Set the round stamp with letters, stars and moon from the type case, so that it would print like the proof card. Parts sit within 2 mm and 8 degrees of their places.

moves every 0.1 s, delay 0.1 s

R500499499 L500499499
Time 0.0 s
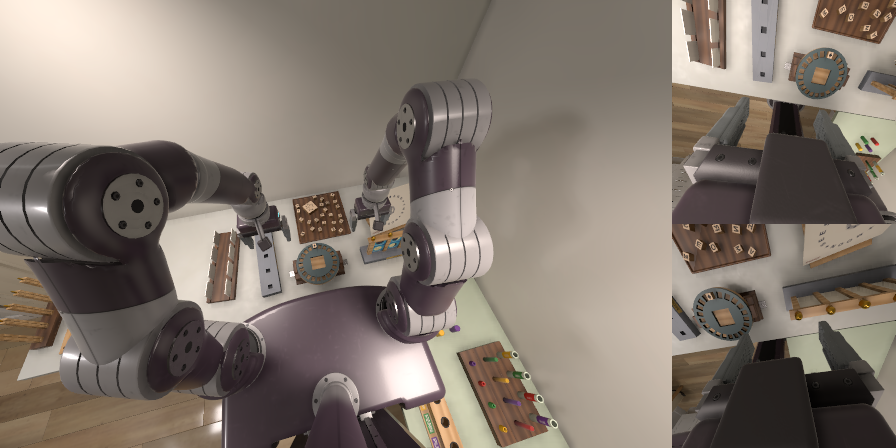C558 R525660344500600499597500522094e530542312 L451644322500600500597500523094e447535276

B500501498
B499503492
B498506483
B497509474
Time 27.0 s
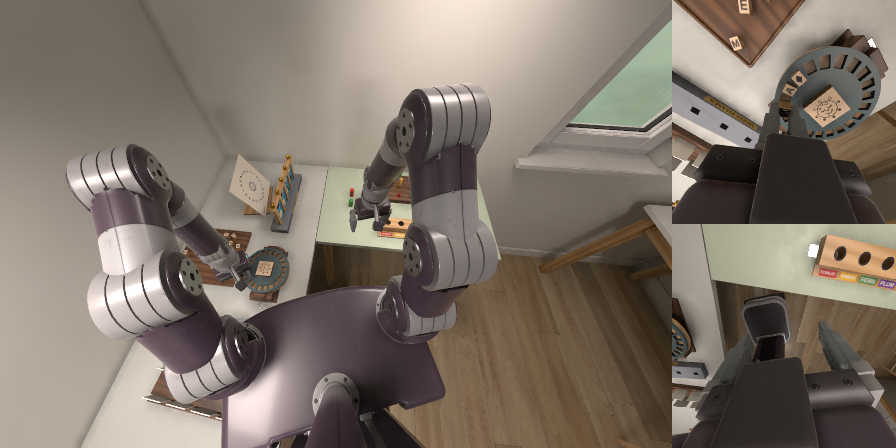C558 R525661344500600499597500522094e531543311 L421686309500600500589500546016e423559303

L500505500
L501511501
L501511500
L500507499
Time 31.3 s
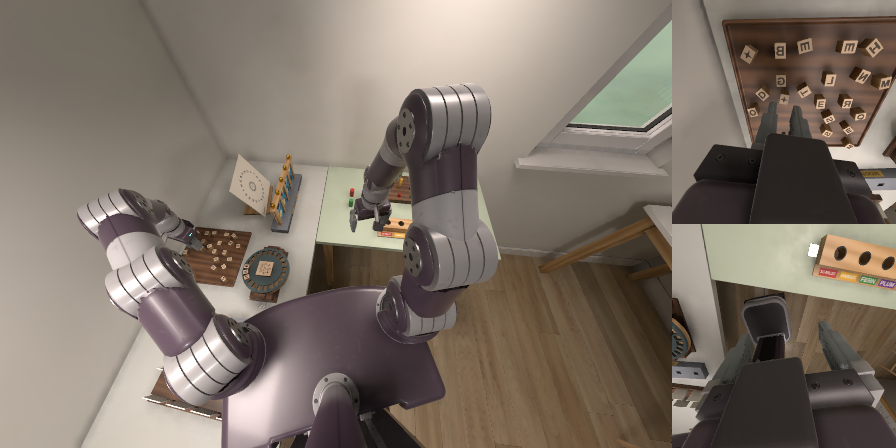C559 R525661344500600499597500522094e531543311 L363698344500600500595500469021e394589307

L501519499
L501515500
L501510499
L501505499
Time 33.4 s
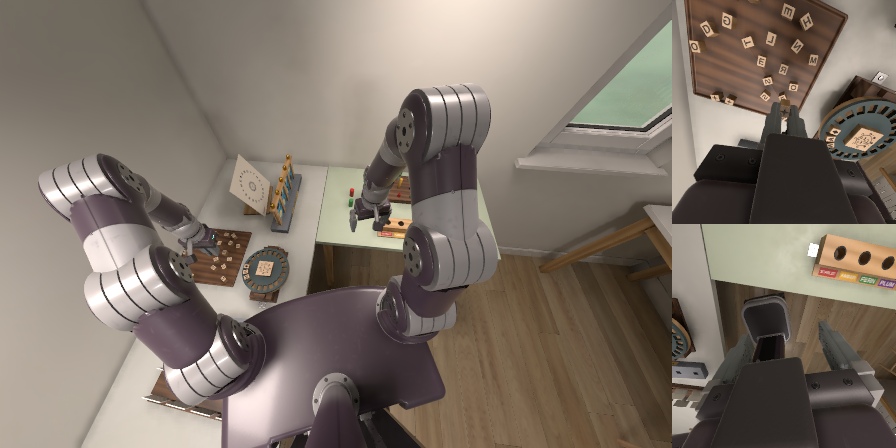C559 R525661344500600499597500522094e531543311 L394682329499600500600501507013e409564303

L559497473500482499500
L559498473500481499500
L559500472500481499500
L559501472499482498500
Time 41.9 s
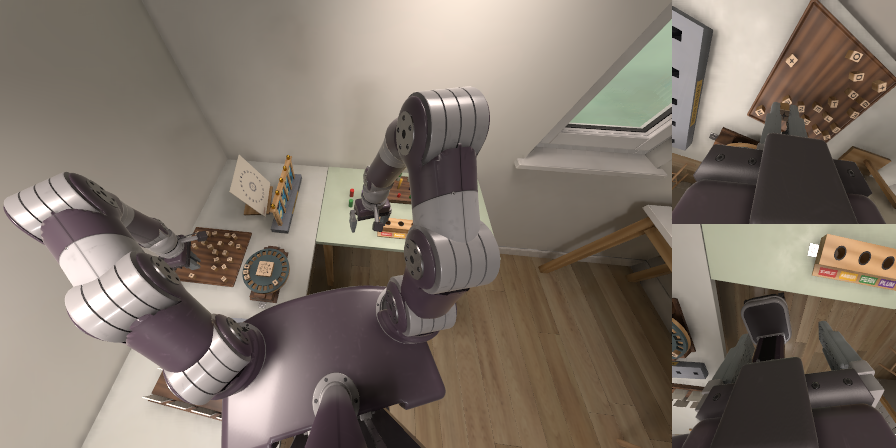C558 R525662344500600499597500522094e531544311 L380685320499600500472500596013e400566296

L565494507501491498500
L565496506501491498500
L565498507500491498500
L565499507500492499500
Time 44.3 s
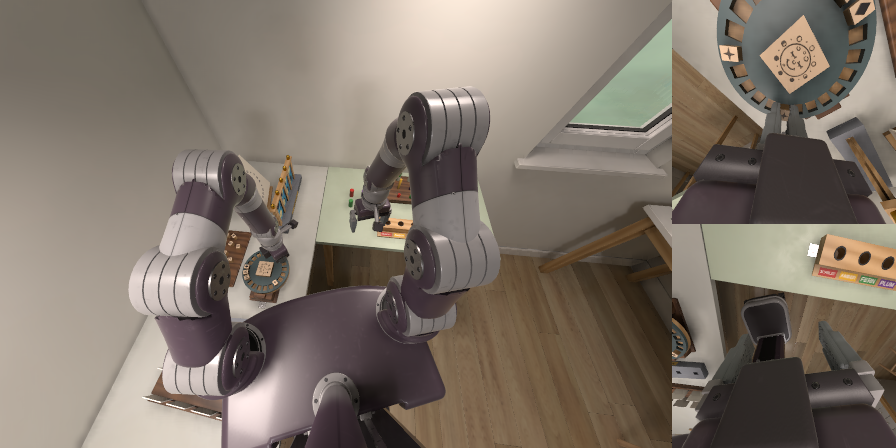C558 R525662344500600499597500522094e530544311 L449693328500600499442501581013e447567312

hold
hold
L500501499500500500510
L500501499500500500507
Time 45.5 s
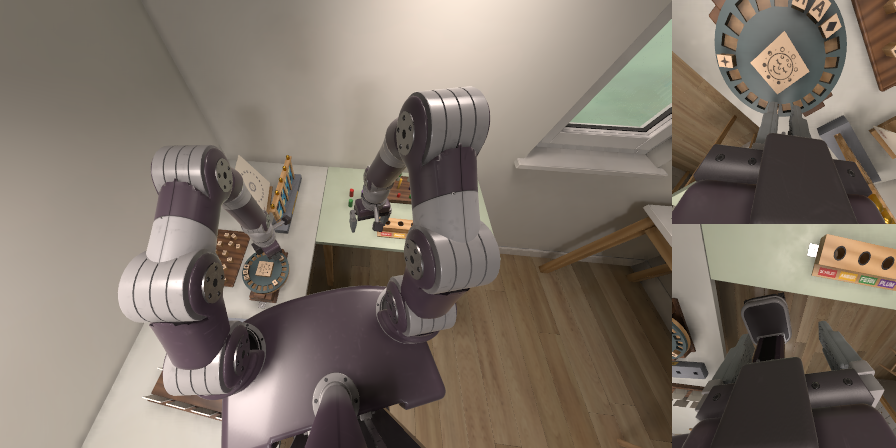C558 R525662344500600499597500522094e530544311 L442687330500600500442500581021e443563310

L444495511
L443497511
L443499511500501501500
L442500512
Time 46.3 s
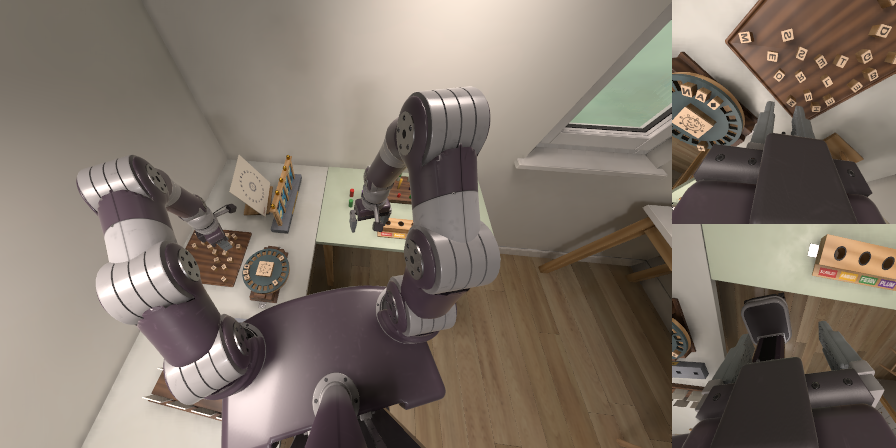C559 R525662344500600499597500522094e531544311 L395686340501600500442501582028e414568308

L444511511
L445514512500501502500
L448516511
L453517510
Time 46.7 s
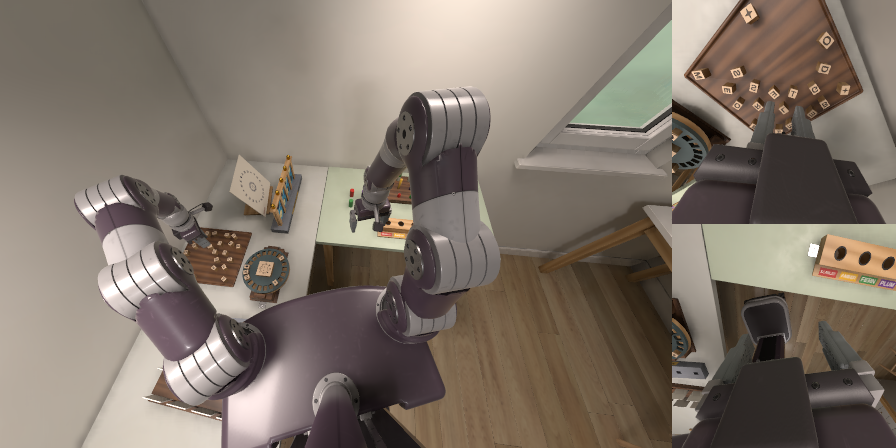C559 R525662344500600499597500522094e531544311 L372691346501600500444501583028e401580308

L462516507
L473512505
L485507503
hold
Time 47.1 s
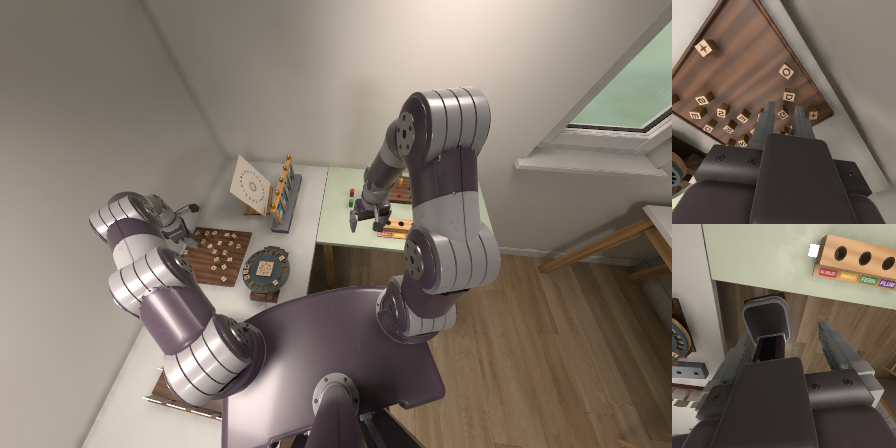C559 R525662344500600499597500522094e531544311 L358698349500600500444500583028e394595308

hold
L501499500
hold
L501504499
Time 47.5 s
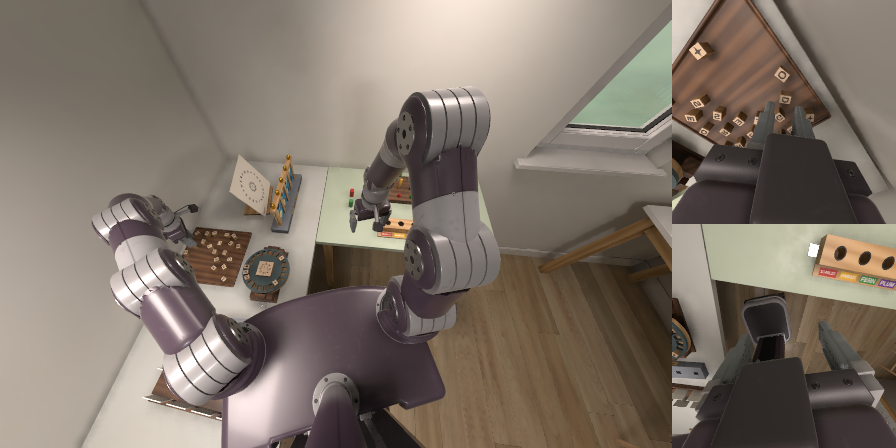C559 R525662344500600499597500522094e531544311 L357698349500600500444500583028e393597308

L501513500500501500500
L501518500
L501518500
L501513499
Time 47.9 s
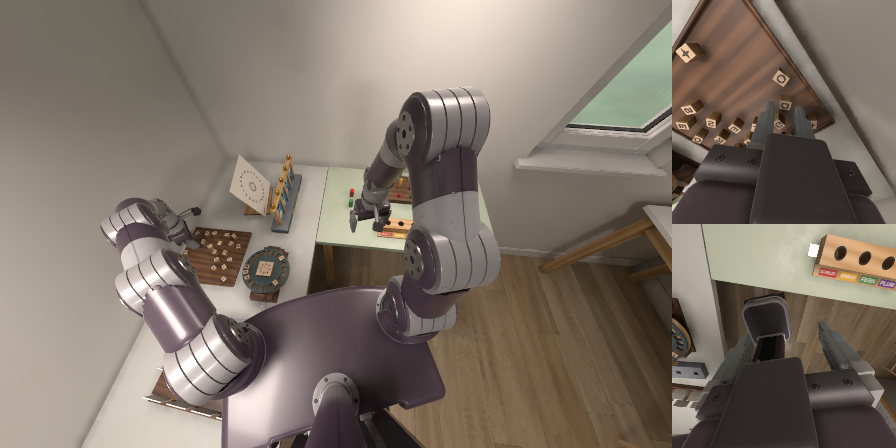C559 R525662344500600499597500522094e531544311 L357704349500600500444500583028e393602308

L501507499
L501502499
hold
L501499499500500500473
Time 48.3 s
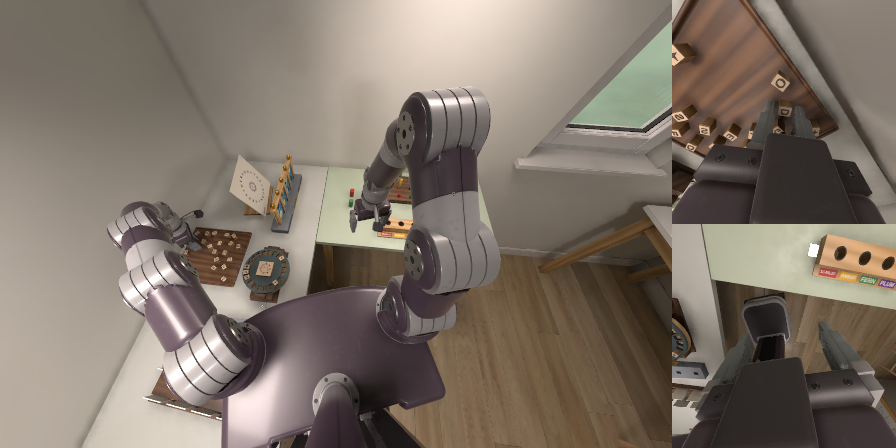C559 R525662344500600499597500522094e531544311 L357707349500600500444500583028e393605308

hold
hold
hold
L501495499
L501488499
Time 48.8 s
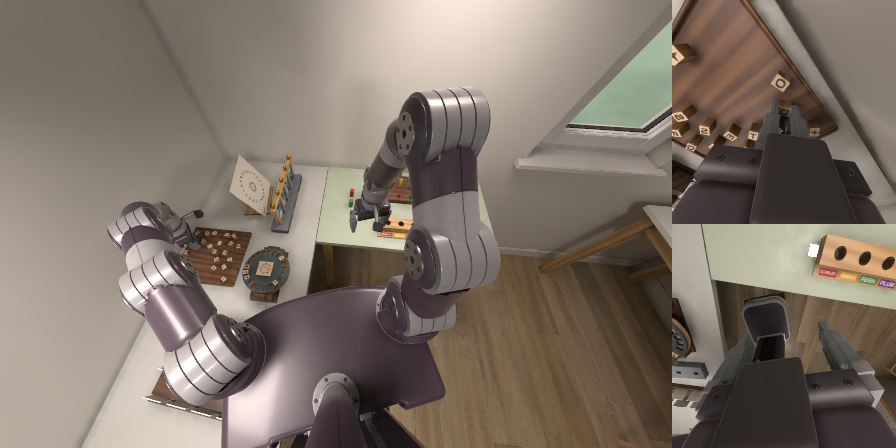C559 R525662344500600499597500522094e531544311 L357707349500600500444500583016e393606308

L504477498500502500500
L509466494500506500500
L520459487500513500500
L533459478500521500500
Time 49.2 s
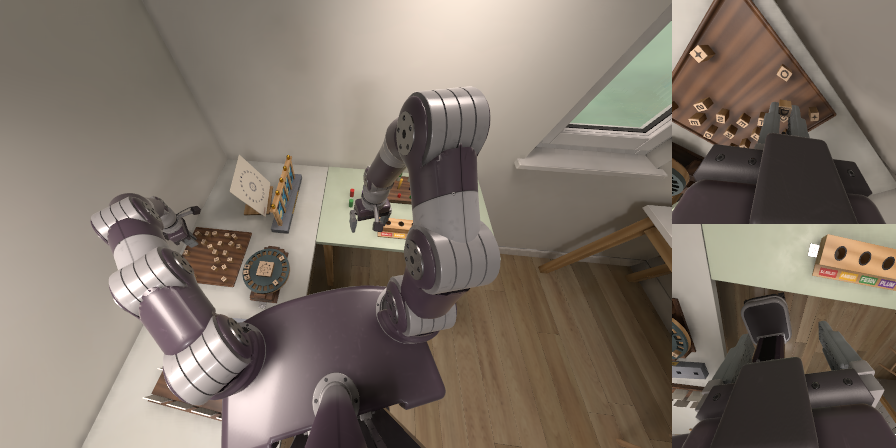C559 R525662344500600499597500522094e531544311 L360697347500600500450499586016e394596307

L544465472499527500500
L551476468499528499500
L554485466498529499500
L555491464499529499500
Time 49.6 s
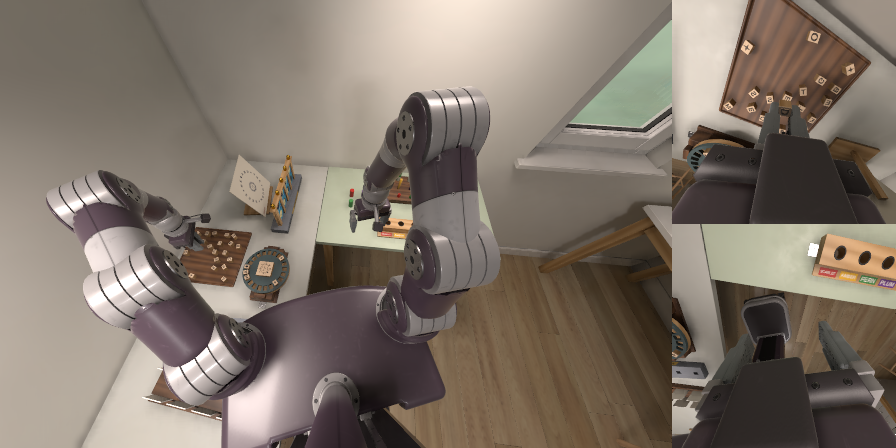C558 R525662344500600499597500522094e531544311 L377684336499600501485499599016e402573303

L555494464499529499500
L556496464499529499500
Re500500499 L556499464499529499500e523482497
L556501464499529499500
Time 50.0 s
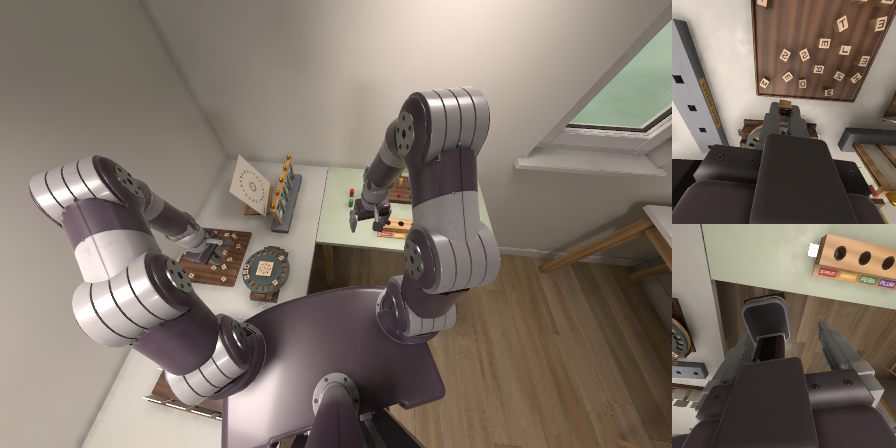C558 R525662344500600499597500522094e531544311 L400682321499600501527500596016e413561299

L551505466499528499500
L544509471499527499500
L534510477500523499500
L523508485500516500500
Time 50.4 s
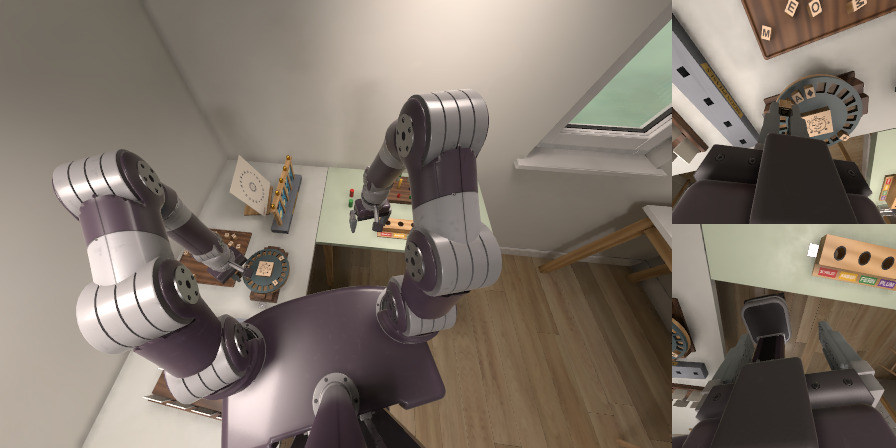C558 R525662344500600499597500522094e530544311 L420685308500600500562500578016e422558299

L513506491500509500500
hold
hold
hold
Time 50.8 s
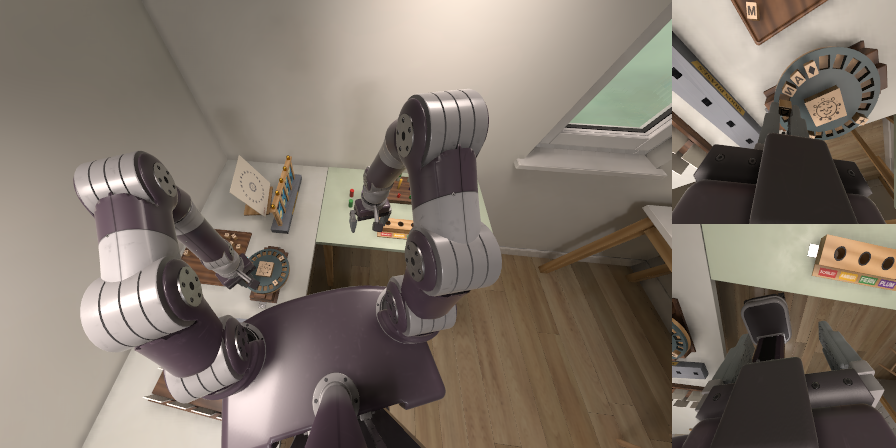C558 R525662344500600499597500522094e531544311 L424687305500600500571500571016e425560301

Re501504495 L501505499500501500500e500506499
L501511498
L501511498
L500507500
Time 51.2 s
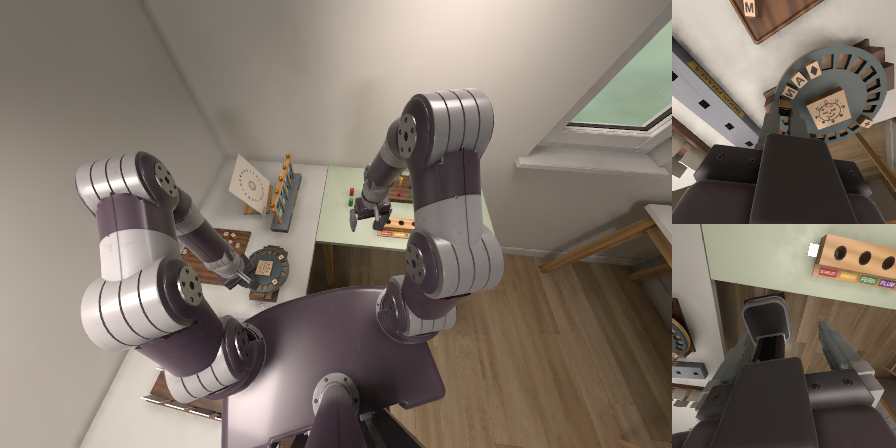C558 R525660344500600500597500522094e531543309 L424688305500600500571500570016e425561301

L500505500
L500504499
L501505499
L501506499
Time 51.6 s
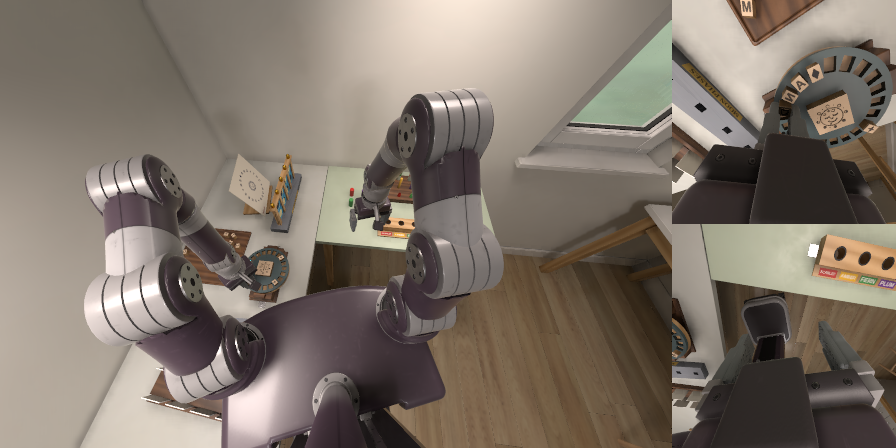C559 R525661344500600499597500522094e531543309 L424691305500600500571500570016e425563303

hold
hold
L500500499500500499510
L500500499500500500507
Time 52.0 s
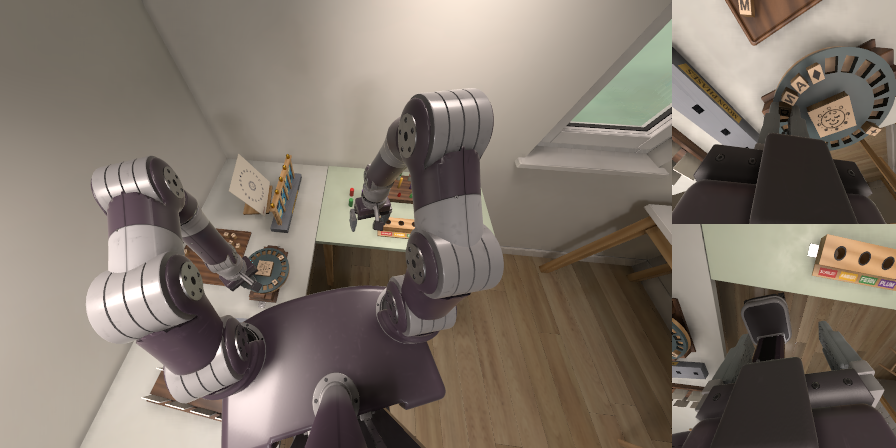C558 R525661344500600499597500522094e531543309 L425692305500600500571500570020e424565304

L500498499500500500500
L500492499
L497485500500502500500
L484481503500509500500
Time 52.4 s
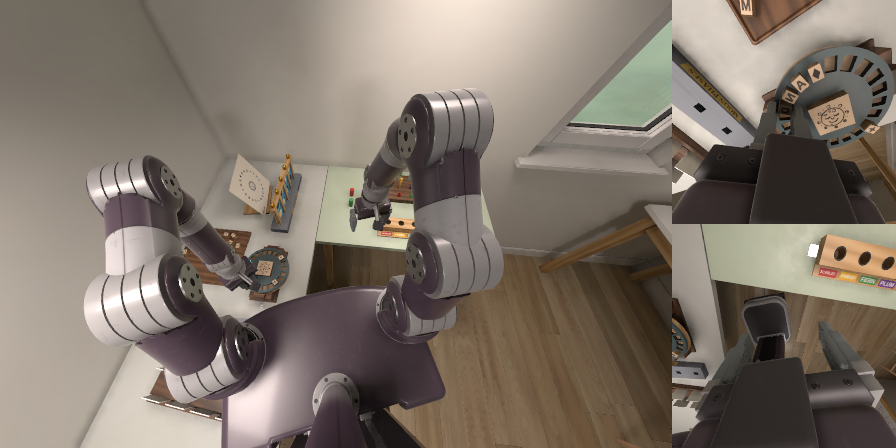C559 R525661344500600499597500522094e531543309 L424691305500600500572500570023e424564303

Re500500499 L472481505500515500500e481483491
L477488504500511500500
L490496501
hold
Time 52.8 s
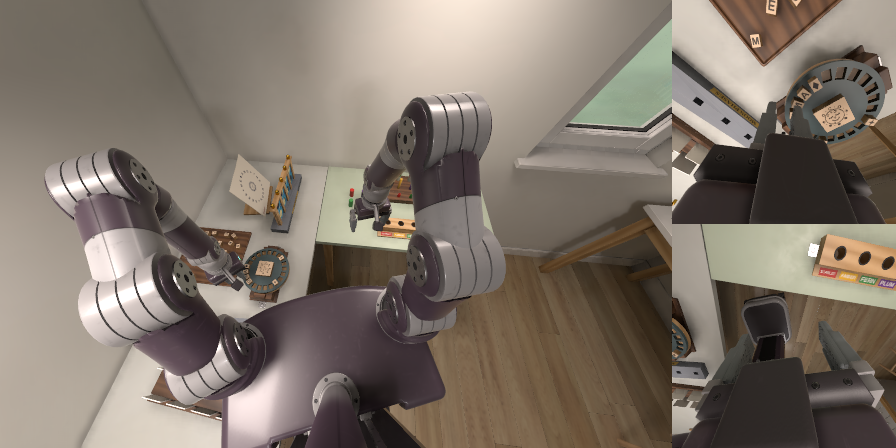C558 R525661345500600499597500522094e531544309 L416686307501600500581499558023e419558300

L499498500500501500504
L485497502500508501500
L466497506500517501500
L454497509500522500500e471501494
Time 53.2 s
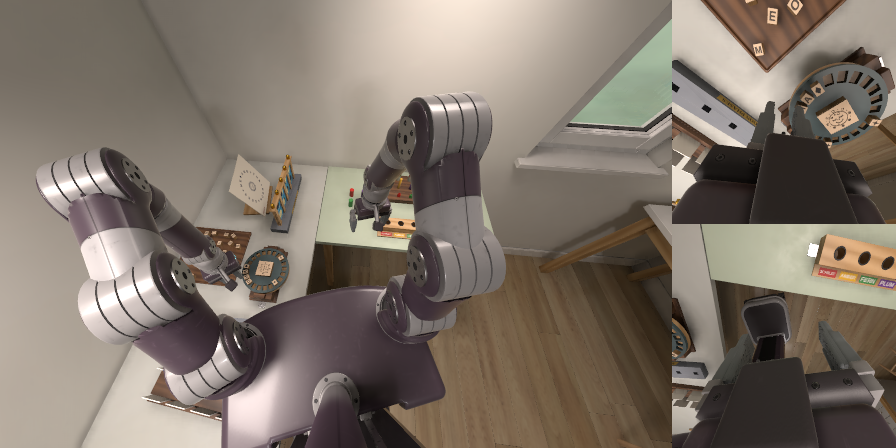C558 R525661344500600499597500522094e530544309 L411685308500600500586500551027e416558300

L451499510500523499500
L450500511501524500500
L452505508500524501500
L453511509500524501500
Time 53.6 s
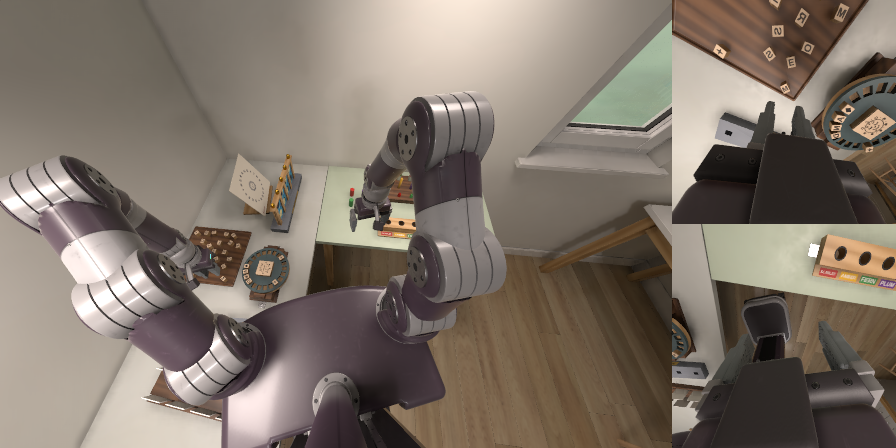C558 R525661344500600499597500522094e531544309 L391685312501600500598499520027e405559297

L454516509500524501500
L455520509500523502500
L458521508500522502500
L466517506500518501500
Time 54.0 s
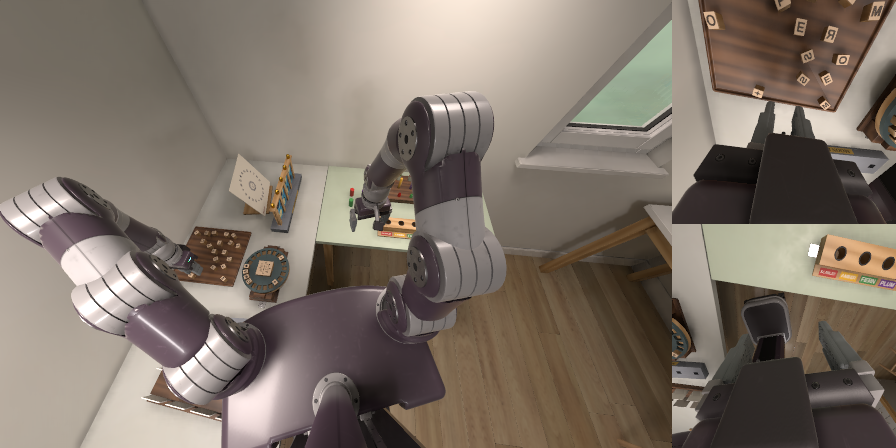C559 R525661344500600499597500522094e531544309 L372692317501600500599499486027e395569296

L477512503500512501500
L488507502501506502500
hold
L501499500500501501500
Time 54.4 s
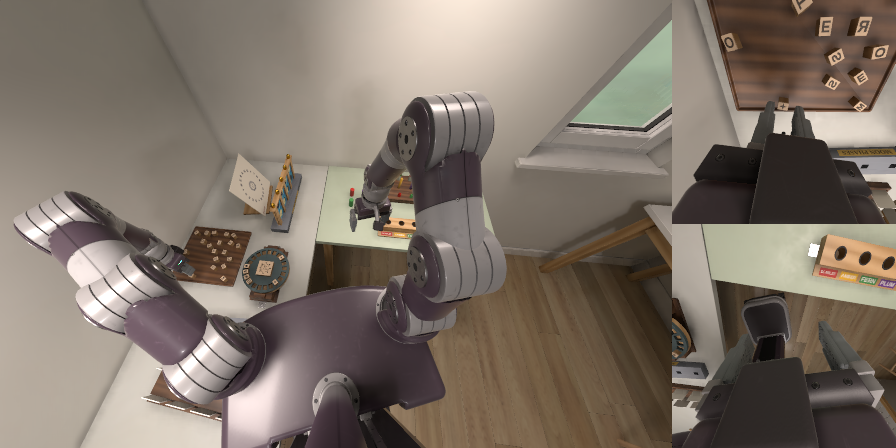C558 R525661344500600499597500522094e531544309 L364697319500600500596500470027e389578296

hold
L501499499500500500500
hold
hold
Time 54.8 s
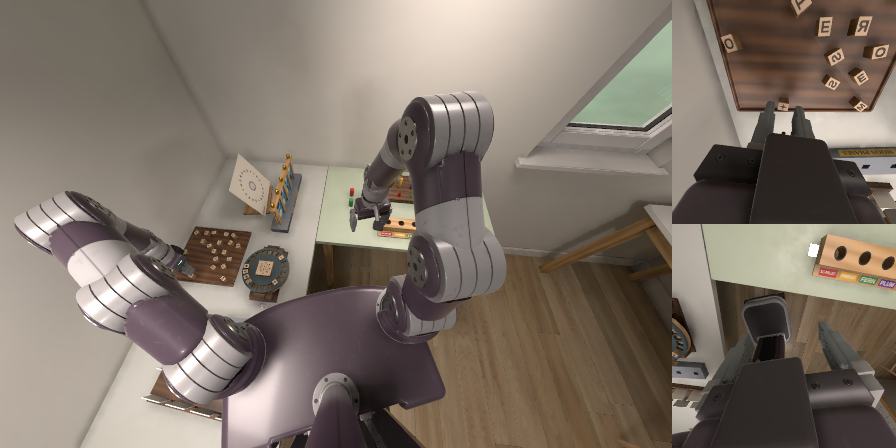C558 R525661344500600499597500522094e531544309 L364697319500600500595500470027e389578296

L500505499
L500514499
L501519499500499499500
L501517500
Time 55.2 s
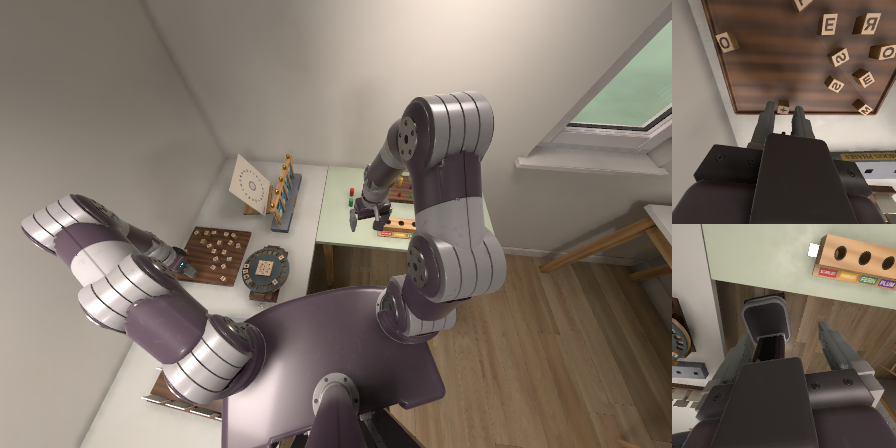C558 R525661344500600499597500522094e531544309 L363700318500600500595500470027e388580297

L501512500
L501506500
hold
L501499499501500501473
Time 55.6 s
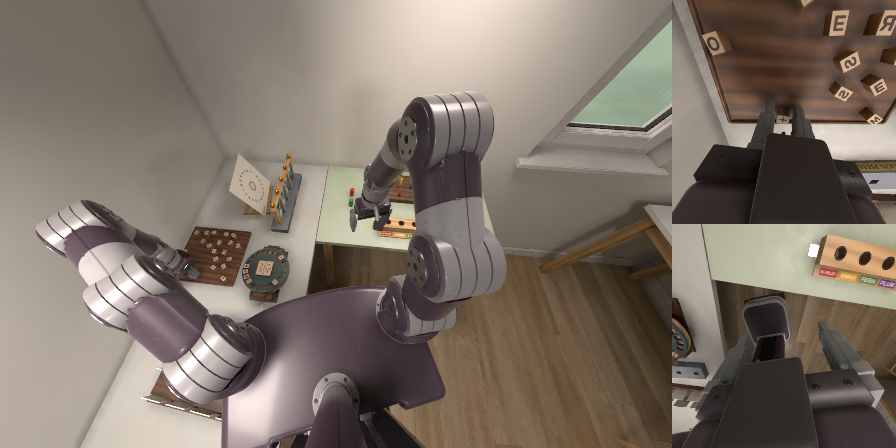C559 R525661344500600499597500522094e531544309 L364706319501600500596499471027e387586298

hold
L500499499500500500500
hold
hold
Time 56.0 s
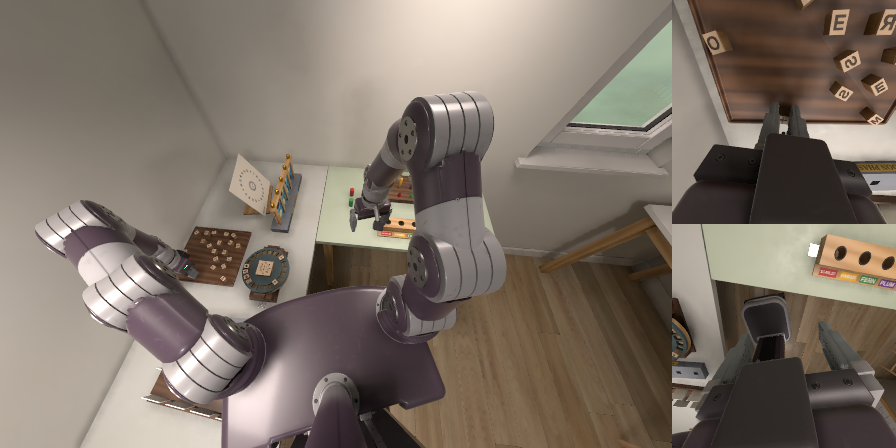C558 R525661344500600499597500522094e531544309 L363706318500600500596500471016e387586298

L501494500
L502486500
L506475498500504500500
L513465496500510500500
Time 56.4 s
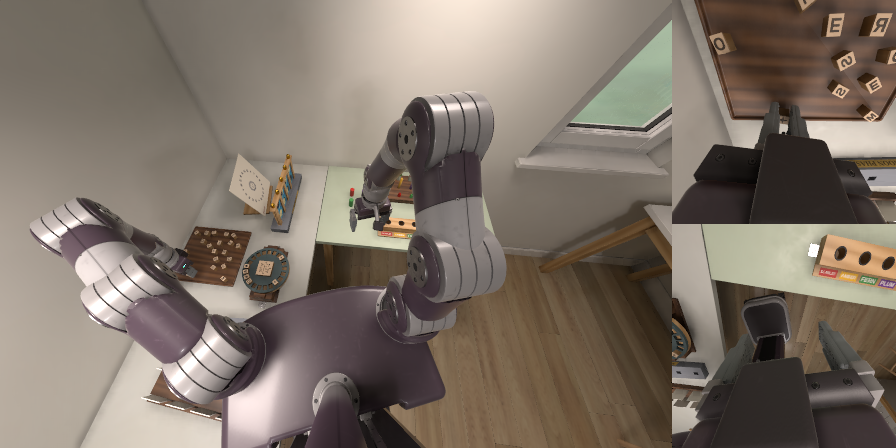C559 R525661344500600499597500522094e531544309 L364702318500600500595500470016e387583297

L523461494500518500500
L533463492499525500500
L542470490499532499500
L546478489499536499500
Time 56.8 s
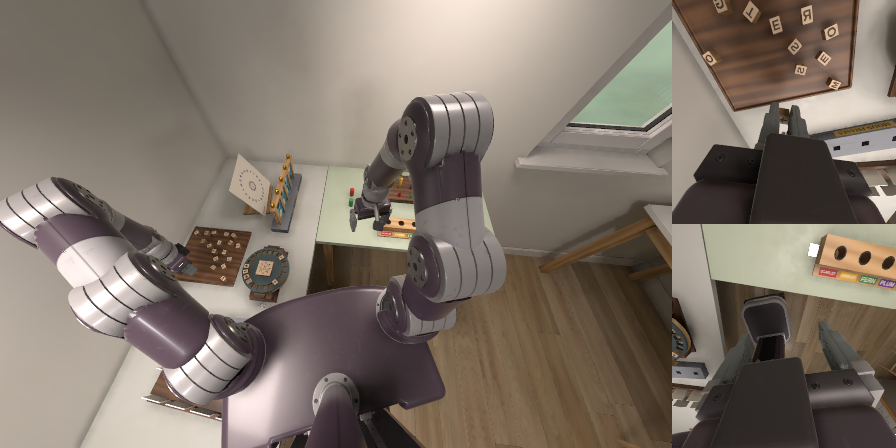C558 R525661344500600499597500522094e531544309 L374687316499600500583501444016e394568295

L550485488500538499500
L551490488500538499500
L552494487500538499500
L552497487499538499500
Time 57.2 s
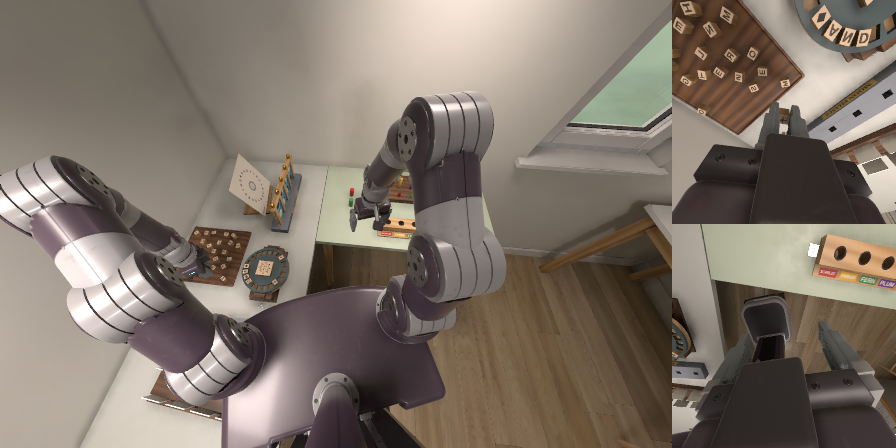C558 R525661344500600499597500522094e531544309 L394681311500600500542500409016e405558295

L552499487499538500500
L552501488500538500500
L550505488500537499500e528502514
L546510488500535499500e526508519
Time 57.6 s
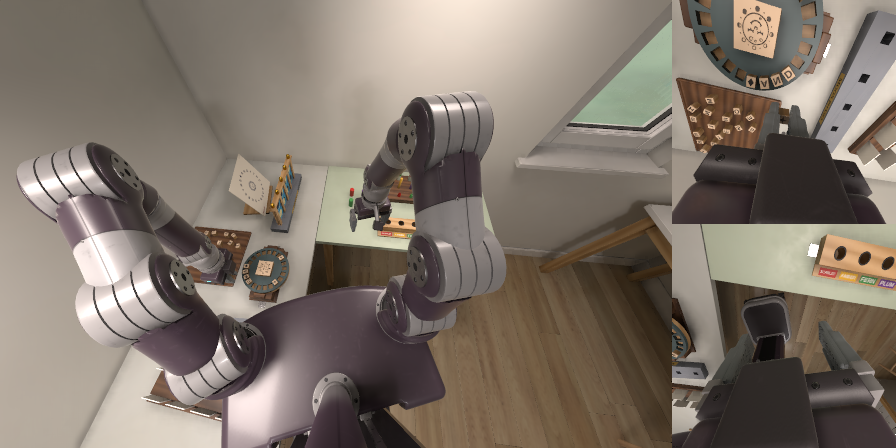C558 R525661344500600499597500522094e531544309 L415681306500600500488500401016e417554298

L536512489500528500500e521511519
L524509493500519500500
L512505496500510499500
L505502497500504499500
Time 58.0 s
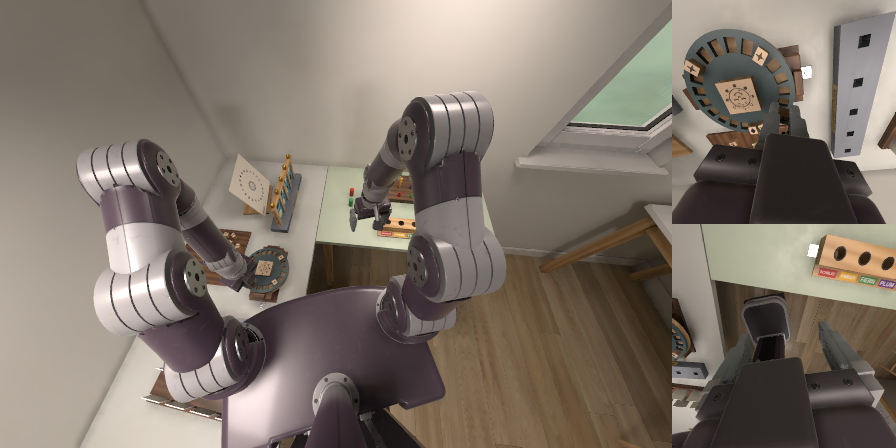C559 R525661344500600499597500522094e531544309 L428685303500600499454499411016e427558304

hold
hold
L500505500
L500511500501500500500
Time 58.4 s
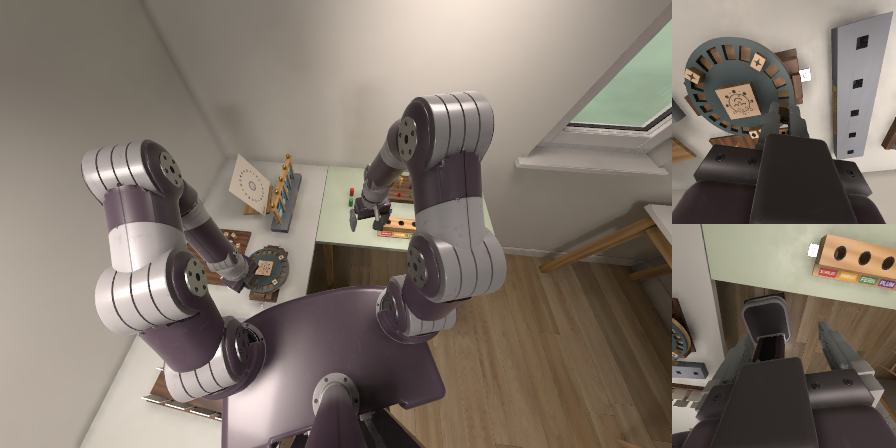C558 R525661344500600499597500522094e531544309 L429686303500600499453500412016e427558305

L500511500
L499507499
L500505499
L500504499
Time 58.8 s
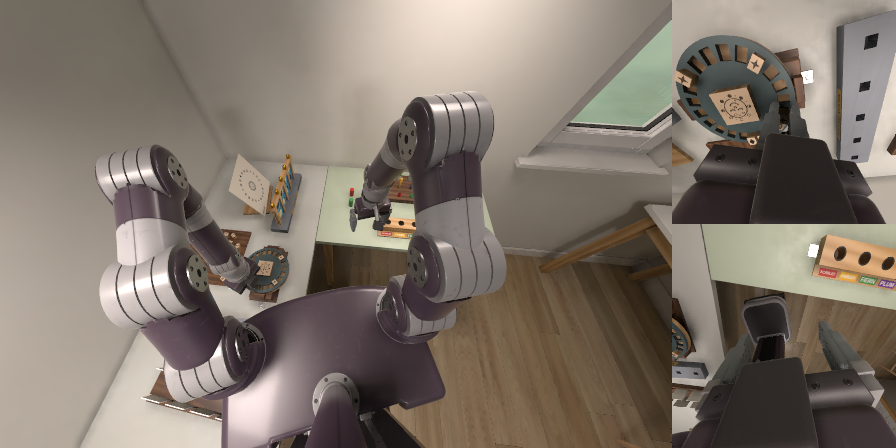C559 R525661344500600499597500522094e531544309 L428690303501600500453500412016e426563307

L500505499
L500506499
hold
hold
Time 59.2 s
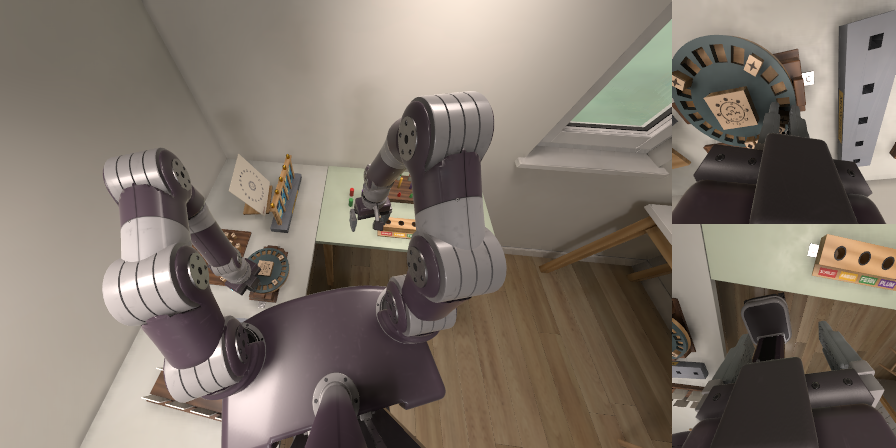C558 R525661344500600499597500522094e531544309 L428692303501600500453500412016e425565309

hold
hold
L500500499500500500510
L500500499500500500509
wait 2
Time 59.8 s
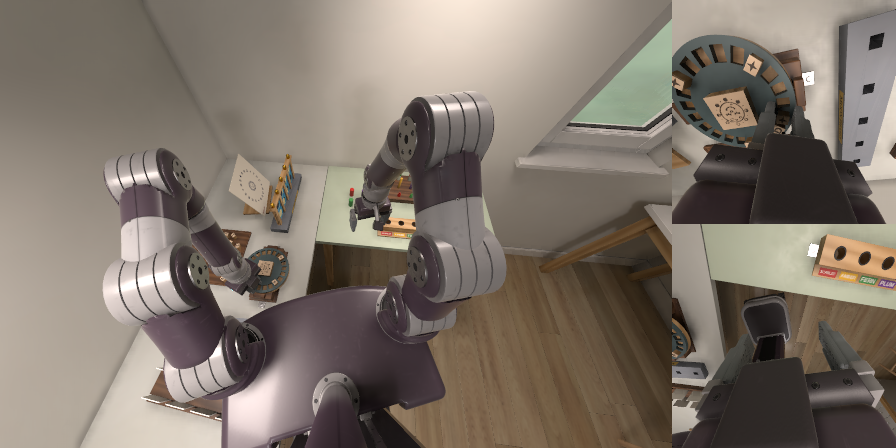C558 R525661344500600499597500522094e531544309 L428693303500600500453500412025e425566309

L501495500
L500488500
L494483504500492500500
L485481510500480500500
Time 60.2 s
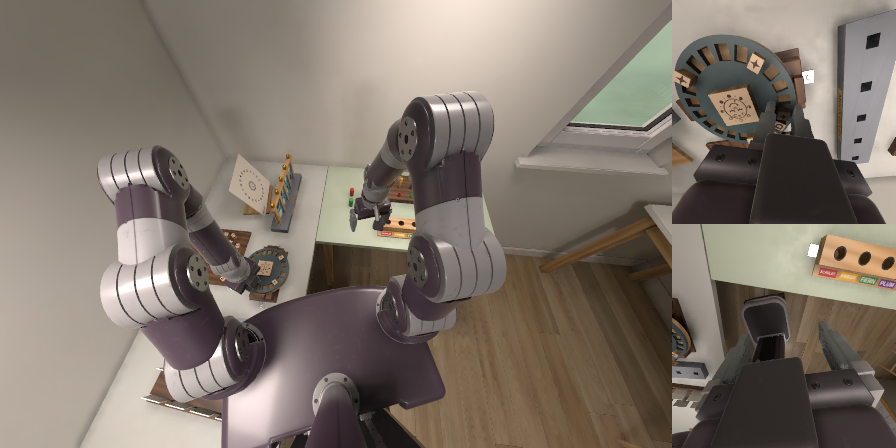C559 R525661344500600499597500522094e531544309 L428689303500600500454500411025e426563308

L477484516500470500500
L472490520500465500500
L470495521500463500500
L471497521500462500500
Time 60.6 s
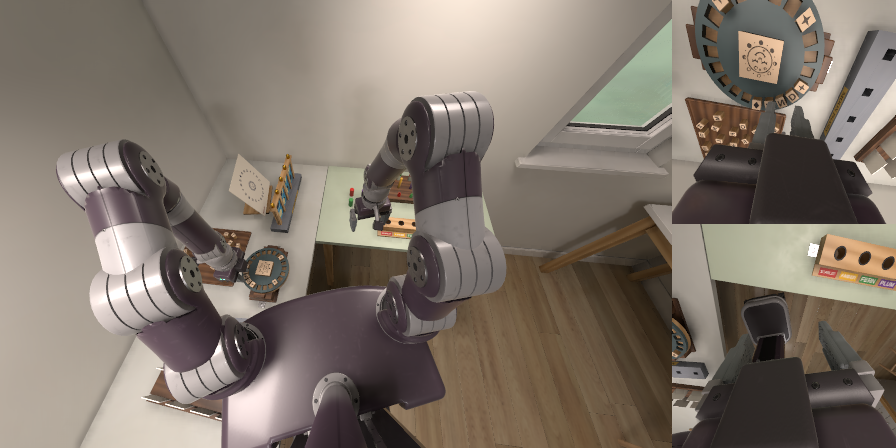C558 R525661345500600499597500522094e531544309 L418684311500600500496500400025e422557303

L471498521500462500500
L471499521500462500500
L471500521500462500500
L471501521500463500500
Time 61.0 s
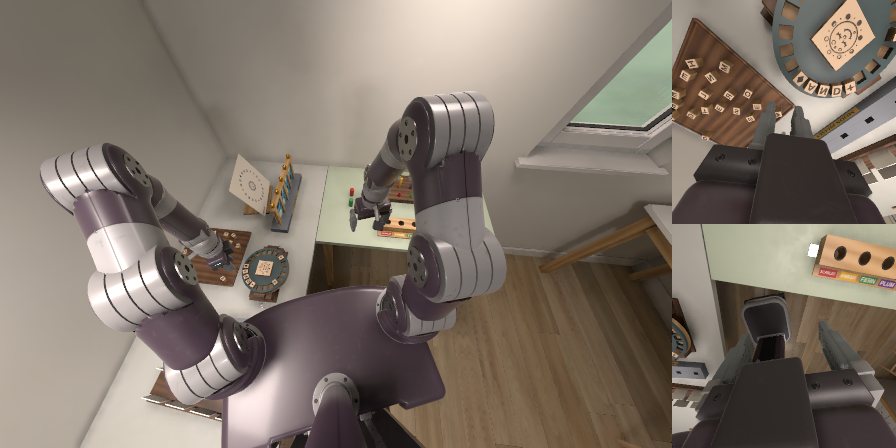C558 R525661344500600499597500522094e531544309 L406684320501600500551500414025e415559303

L470502521500462501500
L471503521500462501500
L471506521501463501500
L472509520501464501500
